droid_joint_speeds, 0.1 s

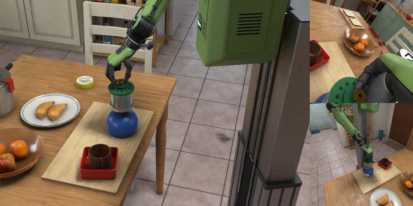R joints -57 84 106 -11 76, 310 -430 248, -5 -2 -100, 99 16 -5, 21, tips 15 27 124, 24 63 125, 6 63 124, -10 40 65. Torso joints 939. Base. Camera 395 953 1086, -13 -82 -56, -99 15 1

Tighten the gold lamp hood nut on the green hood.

[0.35, -0.69, 0.45, -1.38, 0.62, 0.96, 0.000, 0.000, 0.000, 0.000, 0.000, 0.000, 0.000, 0.000, 0.000, 0.000, -0.002, -0.013, 0.000, 0.000, 0.000, 0.00]
